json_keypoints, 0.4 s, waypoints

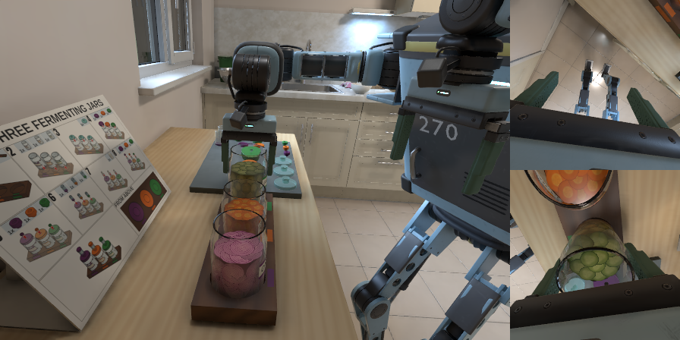R 509 -188 135, 0 0 -100, 92 -40 0, 90. L 337 107 244, 0 0 -100, 0 -100 0, 110. Base. Camera 725 355 396, -36 -84 -41, -93 37 5
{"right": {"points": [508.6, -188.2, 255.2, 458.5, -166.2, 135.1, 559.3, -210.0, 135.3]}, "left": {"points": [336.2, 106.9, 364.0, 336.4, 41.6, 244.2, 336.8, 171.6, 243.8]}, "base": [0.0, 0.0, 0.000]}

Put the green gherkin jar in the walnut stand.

{"right": {"points": [506.1, -190.4, 240.2, 460.6, -170.4, 120.1, 552.2, -210.1, 120.3]}, "left": {"points": [335.7, 107.0, 364.2, 335.9, 41.7, 244.4, 336.3, 171.7, 244.0]}}
